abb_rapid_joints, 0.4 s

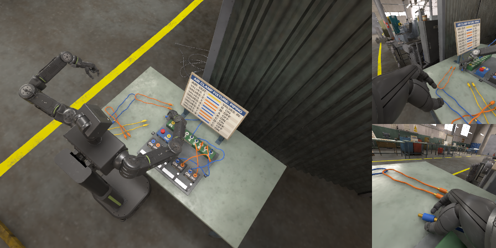R joints 56 20 -82 49 115 -35 -20, 588 -30 3, -28 45 -85, 86 51 -1, 13, tips 11 20 105, 13 55 106, 6 36 63, -8 33 55, -18 33 50. L joints 108 106 -99 105 127 -70 -8, 373 421 316, -15 -56 -82, -97 25 0, 14, tips 12 -21 104, 13 -58 105, 5 -36 62, -9 -34 55, -18 -33 50. Torso joints 847. Base. Camera -66 -526 1652, 38 19 -90, 62 -78 10
T_ROB_R: MoveAbsJ [56.3,20.0,-82.2,49.2,115.3,-34.6,-20.1], vmax, fine, tool0;
T_ROB_R: g_MoveTo 12.7;
T_ROB_R: Set_thumb [11.5,20.5,104.8];
T_ROB_R: Set_index [13.0,55.5,105.6];
T_ROB_R: Set_middle [5.6,36.1,62.6];
T_ROB_R: Set_ring [-8.3,33.5,55.3];
T_ROB_R: Set_little [-18.2,33.1,49.8];
T_ROB_L: MoveAbsJ [107.9,105.8,-99.3,104.6,127.2,-69.5,-8.0], vmax, fine, tool0;
T_ROB_L: g_MoveTo 13.7;
T_ROB_L: Set_thumb [12.4,-20.8,104.4];
T_ROB_L: Set_index [13.0,-57.9,105.0];
T_ROB_L: Set_middle [5.4,-36.4,61.9];
T_ROB_L: Set_ring [-8.5,-33.9,55.1];
T_ROB_L: Set_little [-18.1,-32.9,50.0];
Set_torso [846.7];
Set_base [0.0,0.0,0.0];

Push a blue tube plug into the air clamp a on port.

T_ROB_R: MoveAbsJ [55.0,20.6,-79.6,48.4,117.4,-35.9,-23.9], vmax, fine, tool0;
T_ROB_R: g_MoveTo 4.7;
T_ROB_R: Set_thumb [11.9,26.2,104.5];
T_ROB_R: Set_index [13.0,49.5,105.6];
T_ROB_R: Set_middle [5.5,36.2,62.8];
T_ROB_R: Set_ring [-8.3,33.6,55.1];
T_ROB_R: Set_little [-17.9,33.1,49.6];
T_ROB_L: MoveAbsJ [107.9,105.6,-99.2,104.8,127.0,-69.4,-7.6], vmax, fine, tool0;
T_ROB_L: Set_thumb [12.2,-20.7,104.1];
T_ROB_L: Set_index [12.8,-57.4,104.7];
T_ROB_L: Set_middle [5.3,-35.7,61.2];
T_ROB_L: Set_ring [-8.5,-33.8,54.5];
T_ROB_L: Set_little [-17.9,-32.9,50.1];
Set_base [0.0,-0.2,0.0];
